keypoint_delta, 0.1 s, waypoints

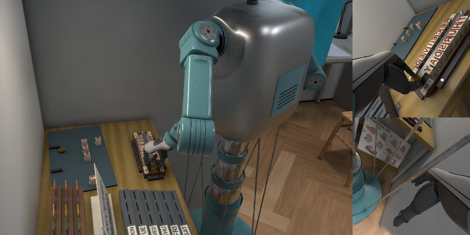R 279 874 1327, 15 99 -1, -98 15 9, 96, tips 15 -12 123, 21 106 124, 4 106 125. L -27 823 972, -1 100 -1, 100 1 -7, 9, tips 19 -30 124, 15 -64 125, 6 -43 68. Base. Camera 869, 4 53 85, 100 -7 0

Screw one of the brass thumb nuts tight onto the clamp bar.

R499500500501500499501501500 L500500500493499497510499504t497481494i503518493m500500497 B500500500
